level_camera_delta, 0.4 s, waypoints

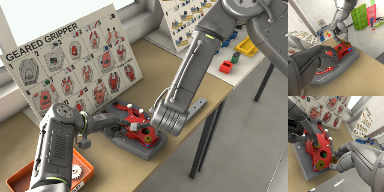R 50 625 463, 0 100 0, 0 0 100, 18, tips 13 23 105, 20 54 106, 5 54 105, -8 34 54, -18 33 49. L -66 640 439, 34 94 -6, -69 20 -70, 0, tips 27 -65 79, 24 -93 102, 4 -33 54, -8 -31 50, -19 -31 46. Base. Camera 701, 1 72 69, 100 -1 0

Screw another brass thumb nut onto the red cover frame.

R500501500500500500510t499496500i499506499m500506500r500500502l500500501 L499500500500500500500t500500500i500501501m500500500r500499499l501500500 B500500500
